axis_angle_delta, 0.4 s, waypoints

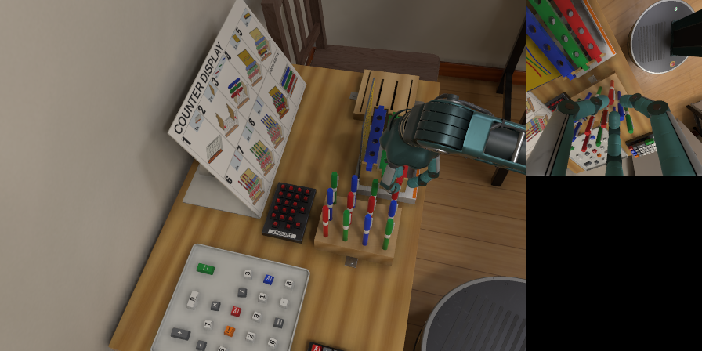R 413 68 171, 0 0 -100, -75 66 0, 20, tips 0 -18 153, 16 9 153, -16 9 152. Base. Camera 261 578 936, 40 -41 -82, -81 -58 -11

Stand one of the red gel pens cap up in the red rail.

position: 0.3 0.0 -2.4; rotation: 0.86 0.51 0.08 0.6; gripper: 2.0; thumb: 0.0 0.0 0.0; index: 0.0 0.0 0.0; middle: 0.0 0.0 0.0
